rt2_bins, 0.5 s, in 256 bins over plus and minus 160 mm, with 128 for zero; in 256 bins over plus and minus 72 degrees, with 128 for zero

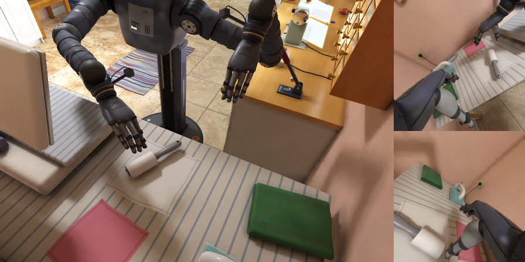R 597 286 165, 19 28 -94, 32 89 33, 96, tips 15 -12 123, 21 106 124, 4 106 125, -13 107 122, -28 104 102. L 353 500 281, 0 0 -100, -100 0 0, 96, tips 15 12 123, 21 -106 124, 4 -106 125, -13 -107 122, -28 -104 102. Camera 956 652 723, -63 -27 -73, -44 90 4

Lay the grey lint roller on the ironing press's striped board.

0 109 138 89 123 138 125 0 128 128 128 128 128 128 128 128 128 128 128 128 128 128 128 128 128 128 128 128 128 0 128 128 128 128 128 128 128 128 128 128 128 128 128 128 128
